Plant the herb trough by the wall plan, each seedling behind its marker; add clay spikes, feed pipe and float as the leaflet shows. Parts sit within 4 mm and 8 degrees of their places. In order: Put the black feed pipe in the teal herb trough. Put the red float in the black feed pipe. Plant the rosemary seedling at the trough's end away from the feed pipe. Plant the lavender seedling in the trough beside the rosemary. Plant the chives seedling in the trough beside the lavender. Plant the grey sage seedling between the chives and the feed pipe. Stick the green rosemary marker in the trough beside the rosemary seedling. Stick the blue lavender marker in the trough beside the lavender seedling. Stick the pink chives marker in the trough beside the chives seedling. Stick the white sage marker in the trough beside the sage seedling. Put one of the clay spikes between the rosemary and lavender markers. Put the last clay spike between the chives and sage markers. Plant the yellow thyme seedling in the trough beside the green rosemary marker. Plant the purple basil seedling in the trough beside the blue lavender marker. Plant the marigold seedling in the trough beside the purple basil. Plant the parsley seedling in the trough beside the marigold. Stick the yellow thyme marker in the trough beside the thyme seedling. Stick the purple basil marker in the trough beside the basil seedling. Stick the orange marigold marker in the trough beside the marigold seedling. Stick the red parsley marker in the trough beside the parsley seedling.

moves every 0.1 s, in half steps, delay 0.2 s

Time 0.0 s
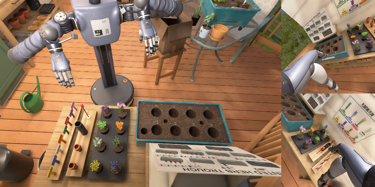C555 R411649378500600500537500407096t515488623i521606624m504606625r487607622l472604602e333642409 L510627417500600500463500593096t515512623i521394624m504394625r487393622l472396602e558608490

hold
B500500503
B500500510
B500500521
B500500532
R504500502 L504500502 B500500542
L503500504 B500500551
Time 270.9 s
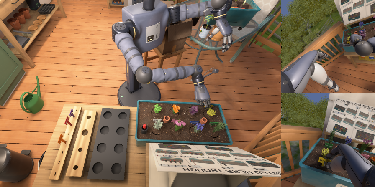C555 R606685359541587471489474404001t515538625i524555626m506554625r490543555l478542551e510646382 L614627429500600500441500581096t515512623i521394624m504394625r487393622l472396602e643608510

Rt500495500r500499503l500499503
Ri500504499r500498507l501498506
Rm500503500r500499504l501500503
R499500497l500500503
R494490500i501502500m500502501r500500502l500500502
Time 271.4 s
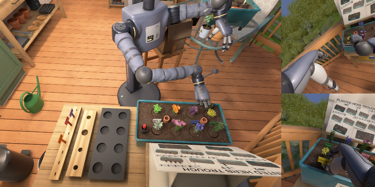C555 R606685359541587471489473404014t515532625i523561626m506561625r490542559l478540554e510646382 L613627429500600500441500581096t515512623i521394624m504394625r487393622l472396602e643608510

R489478500m500502501r500500502
R486460503m500499501r500500502
R481446506t500501500i500499501m500498500r500500502l500500501e487470489
R476436501500504500500e485464488
R470434495500508500500e481468488
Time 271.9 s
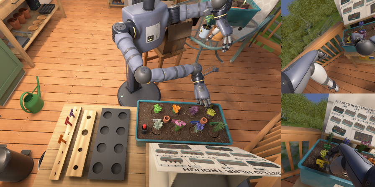C555 R604680360541586471489473404016t515532625i524562625m506564626r490541564l478540558e508644381 L614627429500600500441500581096t515512623i521394624m504394625r487393622l472396602e643608510

R457446490503512499500r500500501l501499501e473476487
R443460487503516499500e467478485
R424470480503518499500
R410480477504520500500
R403486474503524497500
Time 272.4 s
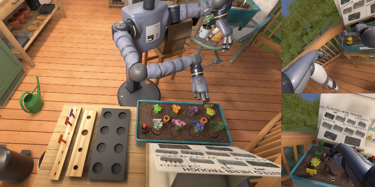C555 R594665358540586469480474405014t515533625i524561626m506562626r490540566l479539560e501636377 L614627429500600500441500581096t515512623i521394624m504394625r487393622l472396602e643608510

R399496474503524497500e428502486
R397502473504524500500e430498488
R396506475504526500500e426506491
R397508473504526500500e425512495
R397506472503524499500e425504499
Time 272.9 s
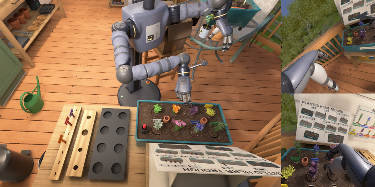C555 R567662351534587464460478411014t515533625i524561626m506562626r490540566l479539560e483635373 L613627429500600500441500581096t515512623i521394624m504394625r487393622l472396602e643608511

R397510473503524499500e422502502
R397508473503526497500
R399512474505526498500
R402518476504524500500
R412526477503520499500
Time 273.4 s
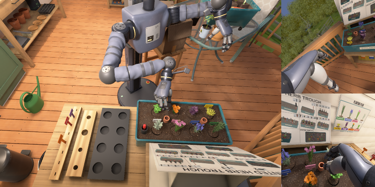C555 R538664343527587459440482422014t515533625i524561626m506562626r490540566l479539560e462637373 L613627429500600500441500581096t515512623i521394624m504394625r487393622l472396602e643609510

R426534480503518499500e442504517
R447540486503512499500
R467540492500508500500
R484532496
R494522498
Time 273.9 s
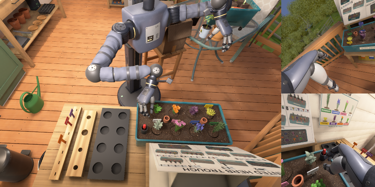C555 R516672338521588457427485433014t515533625i524561626m506562626r490540566l479539560e445640377 L613627429500600500441500581096t515512623i521394624m504394625r487393622l472396602e643609510

R498512499
hold
hold
B500500499
B501500493
B504500481
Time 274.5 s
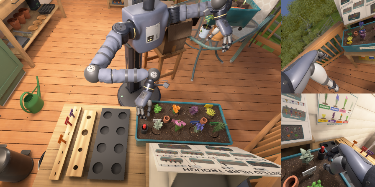C555 R514677337520588457426485434014t515533625i524561626m506562626r490540566l479539560e443642378 L613627429500600500441500581096t515512623i521394624m504394625r487393622l472396602e643609510

R498500499 B507500467
R497502497 L498500495 B509500456
R497502497 L497500495 B511500447
L497500497 B513499439
R498500502 B514499434
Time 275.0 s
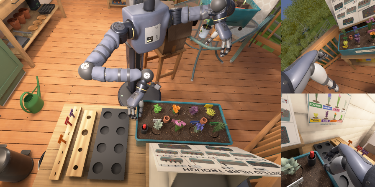C555 R499677335516588455420485442014t515533625i524561626m506562626r490540566l479539560e433642383 L607627416500600500450500586096t515512623i521394624m504394625r487393622l472396602e644609495

B514499431
R498500500 B514499430
B514499430
B512499435
B511499442
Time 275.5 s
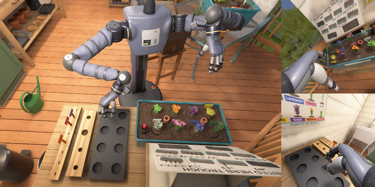C555 R459677336504588452408485465014t515533625i524561626m506562626r490540566l479539560e408642400 L585627386500600500474500596096t515512623i521394624m504394625r487393622l472396602e641609452

B509499451
R502498502 B507499463
R504498499 B504500475
L505500503
R504498501
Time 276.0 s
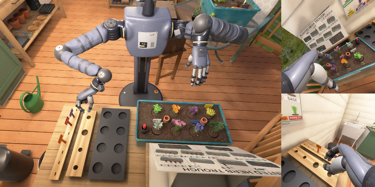C555 R430677344494588453402485484014t515533625i524561626m506562626r490540566l479539560e392642417 L563627368500600500494500600096t515512623i521394624m504394625r487393622l472396602e632608421

hold
hold
hold
hold
hold
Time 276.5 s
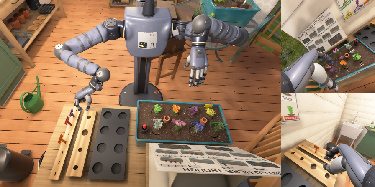C555 R428677345493588453402485486014t515533625i524561626m506562626r490540566l479539560e392642418 L562627367500600500495500600096t515512623i521394624m504394625r487393622l472396602e631609419

L502498502
hold
hold
R496492501
R489486505500502500500
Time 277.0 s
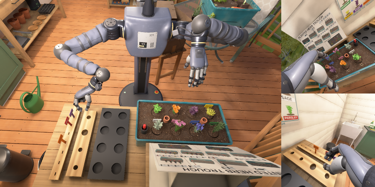C555 R428677346493588453402485486014t515533625i524561626m506562626r490540566l479539560e391642419 L561627367500600500496500600096t515512623i521394624m504394625r487393622l472396602e631609419

R472494510500506500500
R454508516502510498500
R439526520501516496500
R429540522501520496500
R429542522502520498500
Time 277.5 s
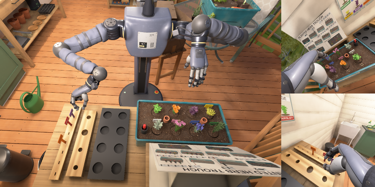C555 R422676348492588454402486490014t515533625i524561626m506562626r490540566l479539560e389641422 L561627367500600500496500600096t515512623i521394624m504394625r487393622l472396602e631609419

R437538522503516497500
R449532518502514498500
R458524513502510498500
R472516510502506500500
R483510508
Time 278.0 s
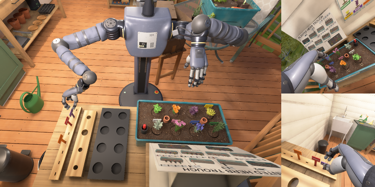C555 R405686353488589456401489505014t515533625i524561626m506562626r490540566l479539560e383642433 L561627367500600500496500600096t515512623i521394624m504394625r487393622l472396602e631609419

R493506504
hold
hold
hold
hold
R502506500
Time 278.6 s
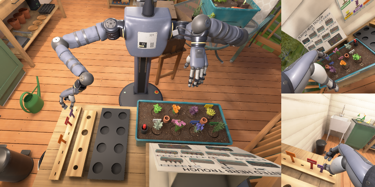C555 R400689355486590458401489509014t515533625i524561626m506562626r490540566l479539560e382642435 L561627367500600500496500600096t515512623i521394624m504394625r487393622l472396602e631609419

R504516499498502498500
R502530500e503504495
R502538500498502500500e503502493
R500538502498502500500e503508495
R498532500
R498522500
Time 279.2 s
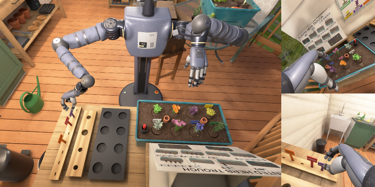C555 R400695355486589457401489510014t515533625i524561626m506562626r490540566l479539560e383643434 L561627367500600500496500600096t515512623i521394624m504394625r487393622l472396602e631609419

R498514500
hold
R500502502
hold
hold
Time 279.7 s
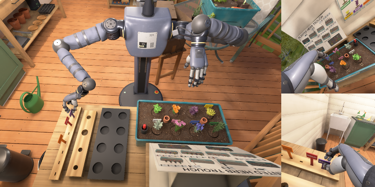C555 R400701355486589456401490511014t515533625i524561626m506562626r490540566l479539560e383644434 L561627367500600500496500600096t515512623i521394624m504394625r487393622l472396602e631609419

Rt500505500i500494500m500495500
R500500500t500506500i500493500
Rt500506500i500493500m500494500
Rt500506499i500493499m500494499
Rt500506499m500494499
Rt500503499i499497499m500499499
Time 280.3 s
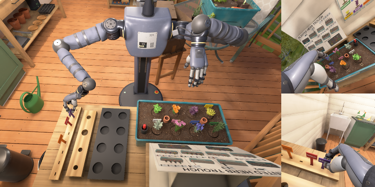C555 R400701355486589456401490511003t515538625i524555626m506557626r490540566l479539560e383645434 L561627367500600500496500600096t515512623i521394624m504394625r487393622l472396602e631609419

Rt500508497i498496498m500498498r500500498l500500498
Rt501513495i498494497m499496497r500500497
Rt501514495i498493497m499494497l501500497
R500498500r500500497e502490498
R500486500t502512496r500500497l501501497
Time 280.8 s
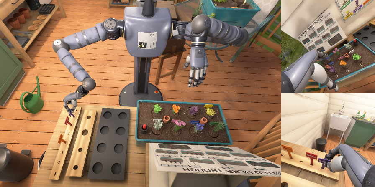C555 R400701355486589456401490511000t515540624i524552625m506555625r490540565l479539558e383645434 L561627367500600500496500600096t515512623i521394624m504394625r487393622l472396602e631609419

R500474500r500500497
R504462501r500500497l500500498
R512450497r500500497l500500498
R535454492500496500500
R565464488500492500500r500501498l500501498
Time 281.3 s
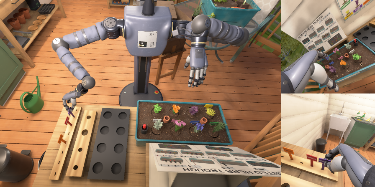C555 R400696355486589456401490511000t515540624i524552625m506554625r490540560l479540555e383642434 L561627367500600500496500600096t515512623i521394624m504394625r487393622l472396602e631608419

R588474482500486502500
R602480479498478502500
R606482478498472502500m500495498r499501499l500501499e535506445
R607482482498470502500e535502447
R607482484498470500500e540506448
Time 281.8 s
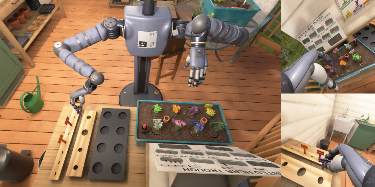C555 R419687351490589455401489500000t515540624i524552625m506554625r491541558l479540552e388644424 L561627367500600500496500600096t515512623i521394624m504394625r487393622l472396602e631608419

R610484486498470500500r500501499l500501499e544504447
R608484486498468502500
R608482488498468502500
R607482493498470500500
R607482494496470501500e555496453
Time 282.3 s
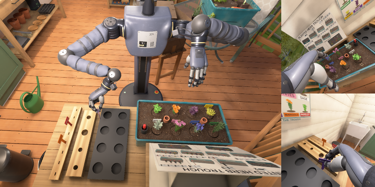C555 R449682346502588452405486472000t515540624i524552625m506554625r490542556l478542551e400645409 L561627367500600500496500600096t515512623i521394624m504394625r487393622l472396602e631608419

R608482496497468503500e555490455
R608484498498468502500e558492458
R609484500498468500500
R607482503498470500500
R608482507498470502500e564492467
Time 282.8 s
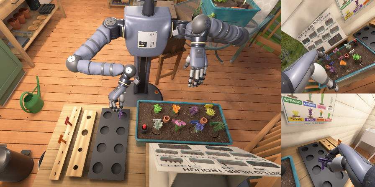C555 R479677345514587453418484446000t515540624i524552625m506554625r490542556l478542551e415644397 L561627367500600500496500600096t515512623i521394624m504394625r487393622l472396602e631608419

R608482509498468502500e567488471
R607482511498468502500e566490475
R607482513498468500500e563486478
R607482513498470500500e567488481
R608484515498470500500e570490484
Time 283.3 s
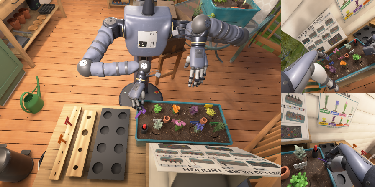C555 R509672347525587457437481425000t515540624i524552625m506554625r490542556l478542551e433642388 L561627367500600500496500600096t515512623i521394624m504394625r487393622l472396602e631608419

R607482519498468500500e563488488
R605482522498468500500e566486491
R606482524498468500500e564484494
R606482525498470502500
R604482526498470502500t503514495i499495498r500501500
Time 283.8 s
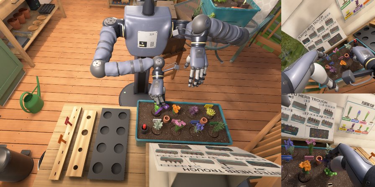C555 R539668352535587465462479410000t514540624i524551625m506555625r490542556l478542551e452638384 L561627367500600500496500600096t515512623i521394624m504394625r487393622l472396602e631608419

R603484528498472500500e566486504
R596484528498478500500e567460506
R586486526498484500500e561462509
R568494522500490498500e554484511
R551504515500496498500
